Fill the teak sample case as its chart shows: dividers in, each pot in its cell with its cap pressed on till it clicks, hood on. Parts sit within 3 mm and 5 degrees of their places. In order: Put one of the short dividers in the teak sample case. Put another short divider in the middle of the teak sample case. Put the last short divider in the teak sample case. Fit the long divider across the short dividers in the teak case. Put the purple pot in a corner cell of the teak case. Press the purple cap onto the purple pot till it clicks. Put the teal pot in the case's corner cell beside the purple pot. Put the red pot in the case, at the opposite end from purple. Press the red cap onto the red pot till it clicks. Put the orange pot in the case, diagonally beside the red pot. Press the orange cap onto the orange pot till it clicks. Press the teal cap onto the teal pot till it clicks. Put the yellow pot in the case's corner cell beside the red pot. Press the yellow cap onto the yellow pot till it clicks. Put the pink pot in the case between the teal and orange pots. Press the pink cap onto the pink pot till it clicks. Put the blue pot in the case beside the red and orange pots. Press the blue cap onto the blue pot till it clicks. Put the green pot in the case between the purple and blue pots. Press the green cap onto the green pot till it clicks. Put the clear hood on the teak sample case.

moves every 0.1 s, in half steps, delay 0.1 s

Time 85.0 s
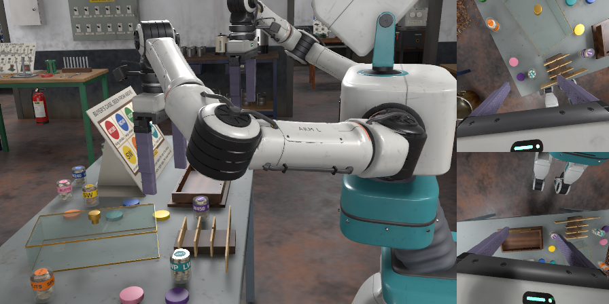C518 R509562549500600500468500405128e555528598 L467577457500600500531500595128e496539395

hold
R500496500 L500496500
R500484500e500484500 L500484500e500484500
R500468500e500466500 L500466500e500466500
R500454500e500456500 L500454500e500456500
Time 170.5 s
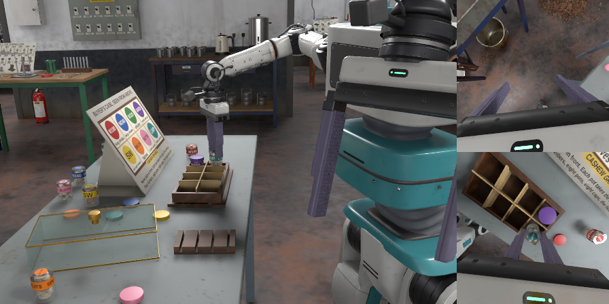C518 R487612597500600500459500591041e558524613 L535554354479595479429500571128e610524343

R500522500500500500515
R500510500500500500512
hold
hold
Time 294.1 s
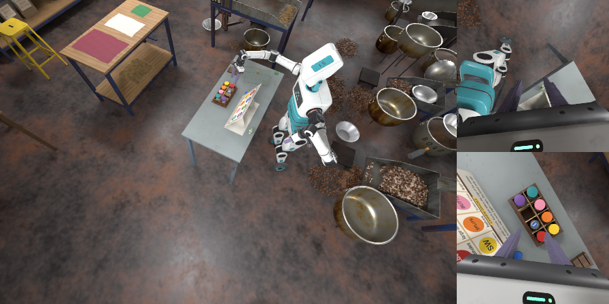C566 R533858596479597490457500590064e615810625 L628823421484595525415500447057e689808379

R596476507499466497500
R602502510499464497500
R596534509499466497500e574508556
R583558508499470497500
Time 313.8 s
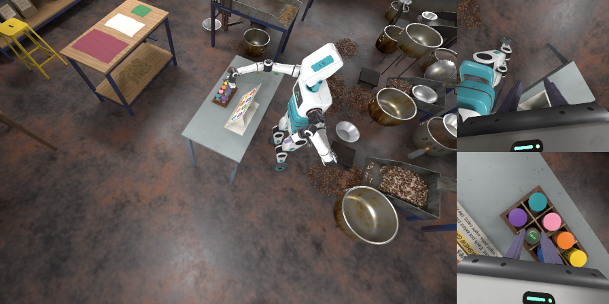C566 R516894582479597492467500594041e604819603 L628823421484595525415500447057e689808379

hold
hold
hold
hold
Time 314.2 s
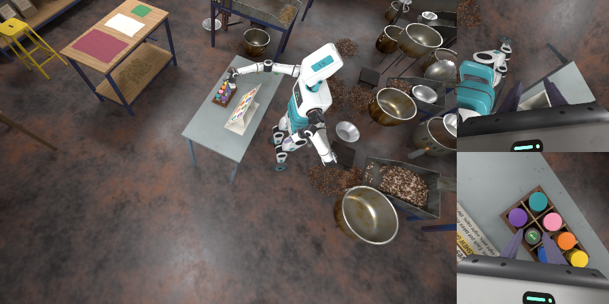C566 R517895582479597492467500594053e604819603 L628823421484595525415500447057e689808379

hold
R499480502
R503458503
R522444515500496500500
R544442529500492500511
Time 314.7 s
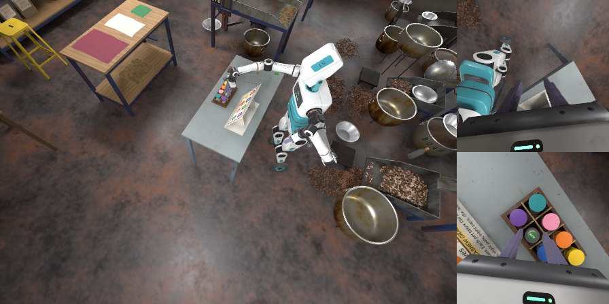C566 R516892582479597492467500594053e604817604 L628823421484595525415500447057e689808379

R565456546500490500500
R580472557499486497500
R588486560499486497500
R590494561498486499500
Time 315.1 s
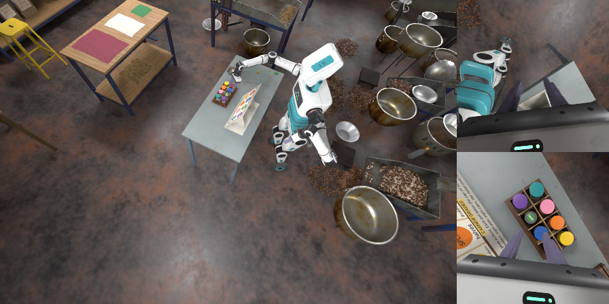C566 R527881589479597492461499592053e614813623 L628823421484595526415500447057e689808379

R590500561499484497500
R590500561499484497500
R588500560499484497500
R590502561501484498500
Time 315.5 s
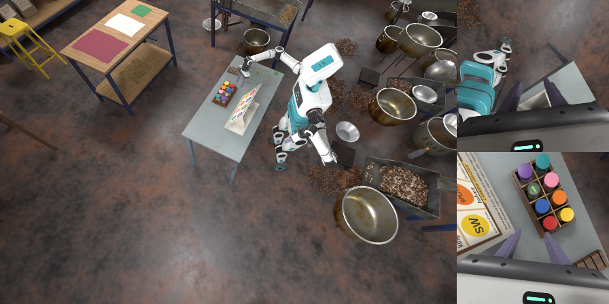C566 R549880604480597489450500587064e632812640 L628823421485595526415501447057e689808379

R590502561501484498500
R590502561499486497500
R588502560499486497500
R588500560501484498500
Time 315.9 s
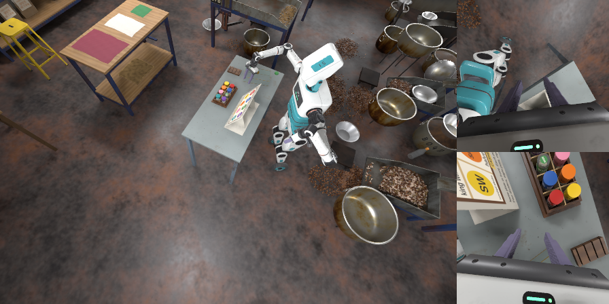C566 R568880617482597487441500581064e652810650 L628823421484595526415500447057e689808379

R588500560501484498500
R588502560499486497500
R588502560498486499500
R588500560500484500500
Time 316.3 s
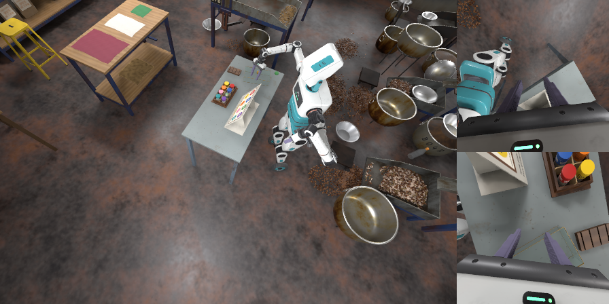C566 R587880630483597485432500573064e672807654 L628823421484595525415500447057e689808379

R588500560501484498500
R588502560499486497500e578492489
R588502560499486497500
R586500559500486500500
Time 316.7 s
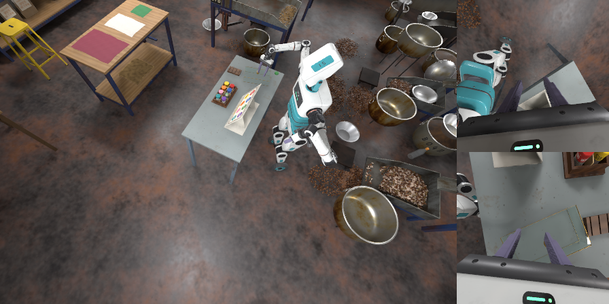C566 R607880643485597483424500565064e691803652 L628823421484595525415500447057e689808379

R588500560501486498500
R588500560501484498500
R587502562501484498500e552498478
R587506562501486498500
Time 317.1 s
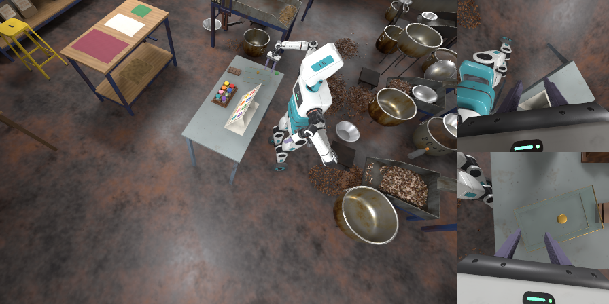C566 R626880656487597481417500556064e705801648 L628823421484595525415500447057e689808379

R586512559500486500500
R583522556500486500500
R574536552501486498500
R562548545501488498500e508516497
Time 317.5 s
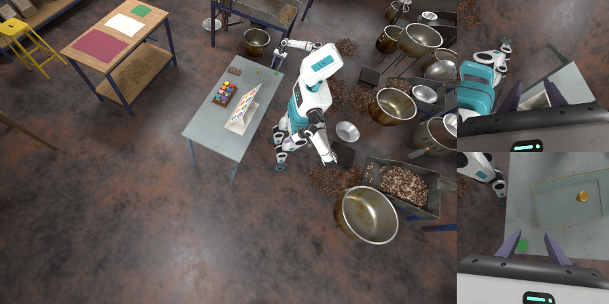C566 R643882668489597480412500548064e714801643 L628823421484595525415500447057e689808379

R545562532503492499500e502522501
R532568522503496499500e497518503
R517558511e491516507
R505540504
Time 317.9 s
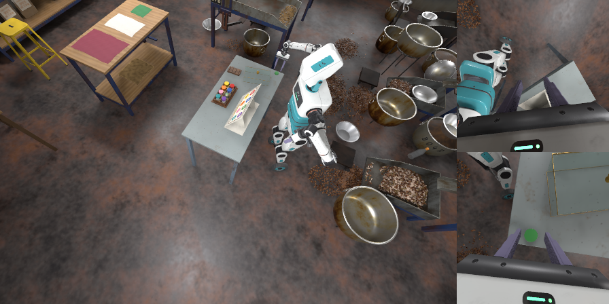C566 R656895677491597480409500541064e714804643 L628823421484595525415500447057e689808379

R500522500
R500506500500500500500
hold
hold
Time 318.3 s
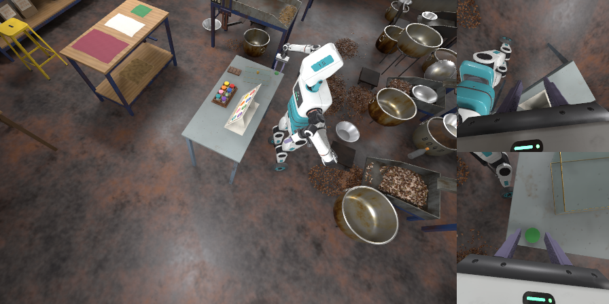C566 R656901677491598480409500541064e713806644 L628823421484595525415500447057e689808379

R501516503
R501530503
R499532502
R499528502
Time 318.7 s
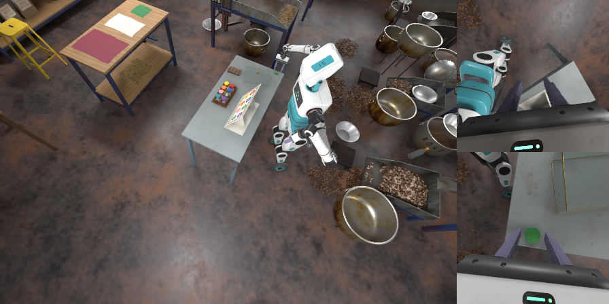C566 R656904678491597479409500541064e712807645 L628823421484595525415500447057e689808379

R502518501
R500506500
hold
R500498500502500501472
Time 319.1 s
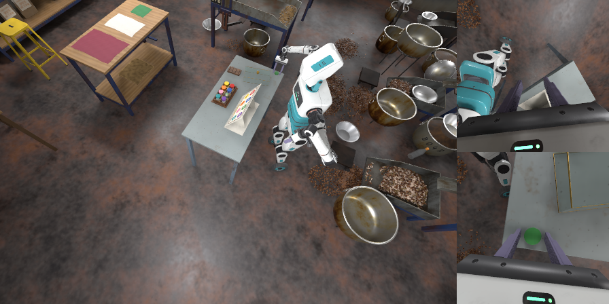C566 R656908678491597479409500541064e711808645 L628823421484595525415500447057e689808379

hold
hold
hold
hold
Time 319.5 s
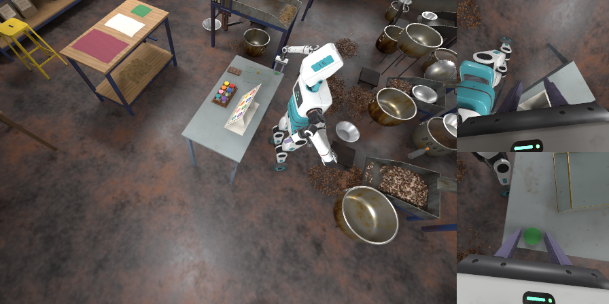C566 R656908678491598480409500541064e711808645 L628823421484595525415500447057e689808379

hold
hold
hold
R500480500
R498456499
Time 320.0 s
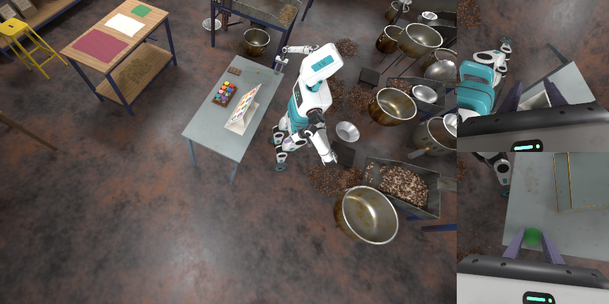C566 R656908678491598480409500541045e711808645 L628823421484595525415500447057e689808379

R493432495e517482490
R482414486498502499500e515480491
R467410476498506499500e509476493
R448418463498508499500e501480498
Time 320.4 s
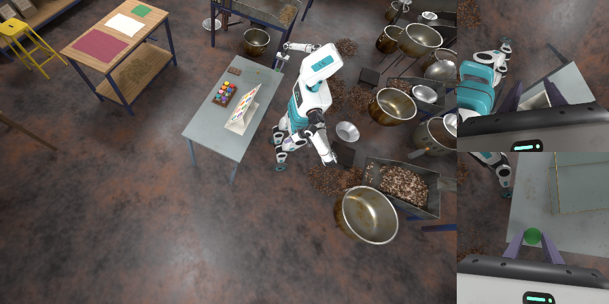C566 R655897677491598481409499541045e715804643 L628823421484595525415500447057e689808379

R432438450498512499500e490484504
R420458443498514499500e475492513
R413476438500514500500e467498517
R411488437499516502500e459502520
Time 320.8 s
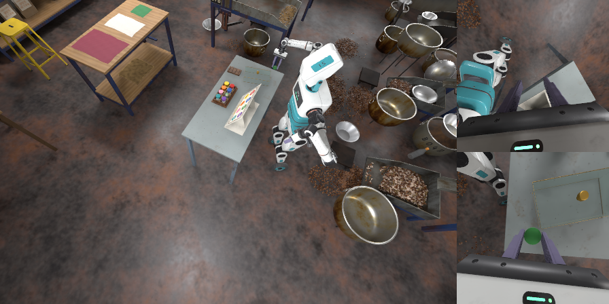C566 R641880667490598481413500549045e712800644 L628823421484595525415500447057e689808379

R411496437499516502500e452504521
R411498437499516502500e445506523
R411500437500516500500e439508522
R411500437499516502500e433508520
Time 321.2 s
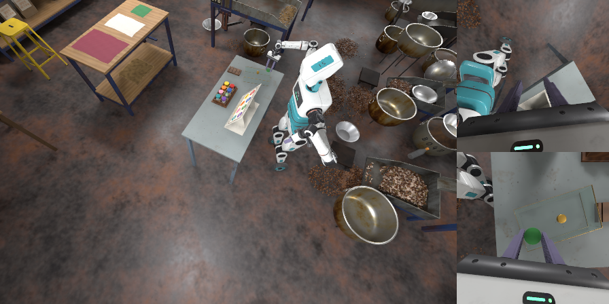C566 R621878653488598483419500559045e702801649 L628823421484595525415500447057e689808379

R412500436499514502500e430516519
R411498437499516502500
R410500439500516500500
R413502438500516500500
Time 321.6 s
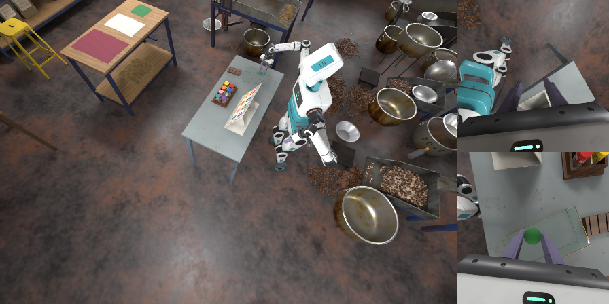C566 R604878641486598484426500567045e686804653 L628823421484595525415500447057e689808379

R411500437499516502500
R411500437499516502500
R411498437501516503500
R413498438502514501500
